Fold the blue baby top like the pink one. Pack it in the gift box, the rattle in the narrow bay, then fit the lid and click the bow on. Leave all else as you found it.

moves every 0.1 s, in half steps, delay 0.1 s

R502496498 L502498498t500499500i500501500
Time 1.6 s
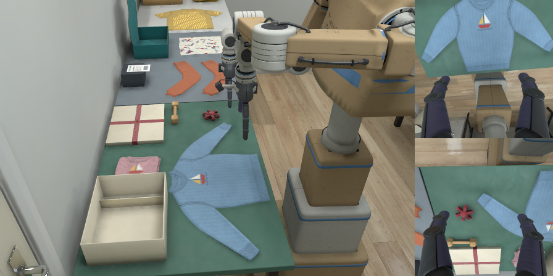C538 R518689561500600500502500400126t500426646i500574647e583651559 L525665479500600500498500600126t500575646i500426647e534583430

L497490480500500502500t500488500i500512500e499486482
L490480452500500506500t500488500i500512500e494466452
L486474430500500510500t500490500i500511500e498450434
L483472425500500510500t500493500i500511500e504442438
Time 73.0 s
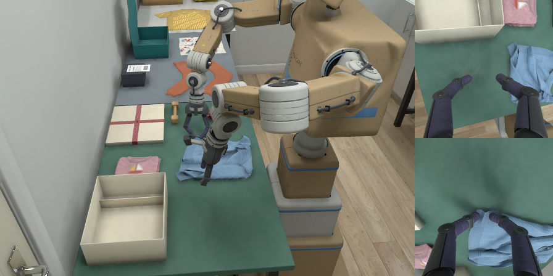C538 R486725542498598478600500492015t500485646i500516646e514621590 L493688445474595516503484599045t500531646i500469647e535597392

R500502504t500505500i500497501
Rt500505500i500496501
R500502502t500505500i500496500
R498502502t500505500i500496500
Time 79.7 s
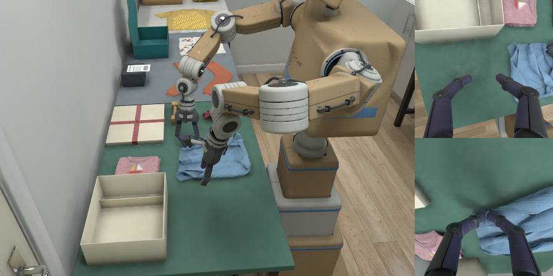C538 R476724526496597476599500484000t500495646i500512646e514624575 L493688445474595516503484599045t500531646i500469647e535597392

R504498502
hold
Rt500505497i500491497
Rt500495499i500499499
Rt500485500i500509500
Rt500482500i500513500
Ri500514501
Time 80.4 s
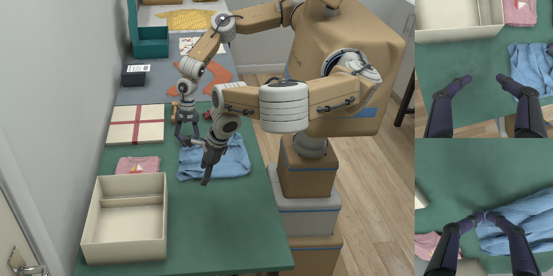C538 R476724527496597476599500484007t500489646i500513646e514624575 L493688445474595516503484599045t500531646i500469647e535597392

Ri500510501
Ri500507500
Ri500505500
R504494502i500503500 L498502510500498500500
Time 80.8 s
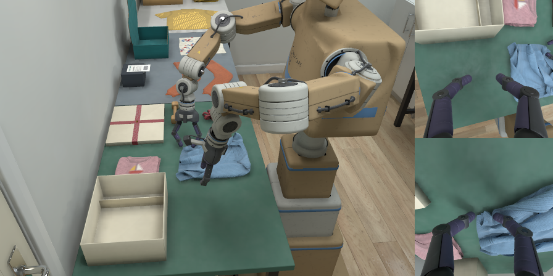C538 R476724527496597476599500484034t500476646i500526646e514624575 L493688445474595516503484599045t500531646i500469647e535597392

R504486504i500501500 L493512524498490498500
R502482506i500498500 L487518534496484496500
R502482508i500496500 L485518539494484496500
R504482508 L487520538494484496500
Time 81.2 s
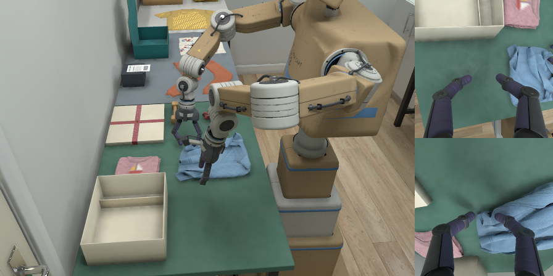C538 R476722527496597476599500484036t500475646i500528646e513623576 L492691449475596513496485599045t500531646i500469647e530597397

R506482506 L487520536496484498500
R504480506 L487520536496482498500
R504480506 L485520537496482496500
R504482506 L485520539496484496500
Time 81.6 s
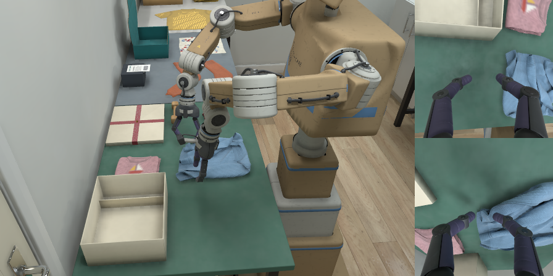C538 R476719528496597476599500484032t500475646i500524646e513620578 L488696457476597507483489598045t500531646i500469647e523600409

R504482506 L487520536494484496500
R504482506 L485518537494484498500
R504482506 L485520537496482498500
R511476520500506500500e497480518 L485518533496482498500
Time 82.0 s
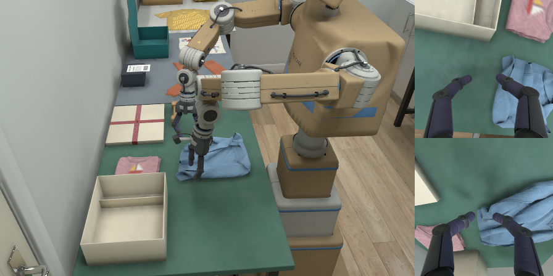C538 R477715529496597475599500484032t500475646i500524646e513618580 L485701464479598500471494596045t500531646i500469647e517604422

R520464545502520500500 L487514526498480496500
R530456563502530498500 L487510522500480496500
R532456569502532498500 L485512523500480498500
R532456569502532498500 L485510523498480498500
